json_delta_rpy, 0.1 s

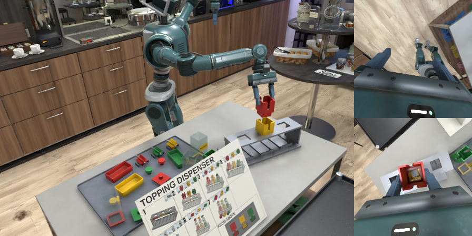R 566 -512 265, 18 -41 -89, -91 -42 1, 55. L 300 291 430, 0 0 -100, 0 -100 0, 110. Base. Camera 425 -1632 831, -19 84 -50, 98 18 -6

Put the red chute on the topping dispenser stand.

{"right": {"position": {"x": 21.7, "y": 13.3, "z": -3.8}, "rotation": {"roll": 0.1, "pitch": 0.2, "yaw": 2.1}, "grip": 0.46}}
